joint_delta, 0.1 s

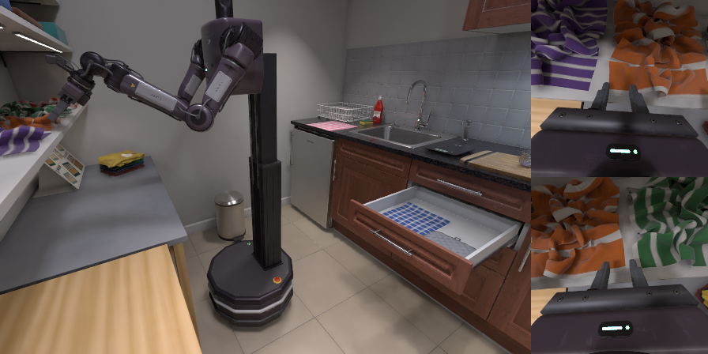R joints 32 -1 -15 93 18 -80 -2, 695 -139 1233, 70 3 -71, 0 -100 -4, 35. L joints 35 1 -25 92 15 -81 12, 688 80 1233, 71 -3 -71, 0 -100 4, 36. Torso joints 940. Base. Camera 492 1123 1356, -44 -81 -39, -88 48 -2

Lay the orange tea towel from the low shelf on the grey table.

R505496501487498507500500 L502496506489497507498500 B500500500
